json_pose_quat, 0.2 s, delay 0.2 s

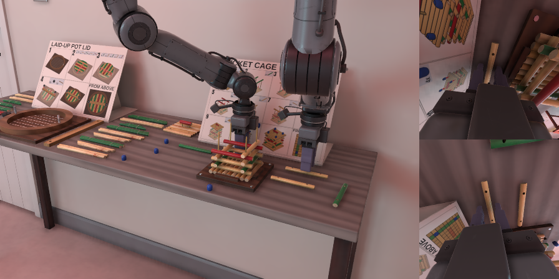R 373 -202 32, 0 0 -100, -100 0 0, 28. L 404 13 19, 0 0 -100, -100 -8 0, 28. Base. Camera -629 -400 501, 83 42 -38, 46 -89 1
{"right": {"position": [0.373, -0.202, 0.032], "rotation": [0.001, -0.708, 0.706, 0.000], "gripper": 0.028}, "left": {"position": [0.404, 0.013, 0.019], "rotation": [0.001, 0.734, -0.679, 0.000], "gripper": 0.028}, "base": [0.000, 0.000, 0.000]}

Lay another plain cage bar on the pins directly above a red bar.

{"left": {"position": [0.404, 0.013, 0.014]}}
